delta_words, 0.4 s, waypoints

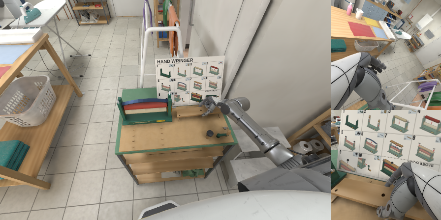R 224 707 555, -54 84 -4, -9 -1 100, 33, tips 13 16 134, 16 83 136, 7 47 69, -11 46 61. L -385 111 367, 48 39 78, 86 -37 -34, 104, tips 9 10 133, 25 -112 135, 6 -113 135, -11 -113 131. Base. Head -17 52. Camera 755, 0 79 62, 100 0 0

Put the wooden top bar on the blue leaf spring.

R right 9 up 81 away 1 tipaway 0 close 15t503533492i504468491m500501499r500500499 L right 1 tipaway 0 B500500500
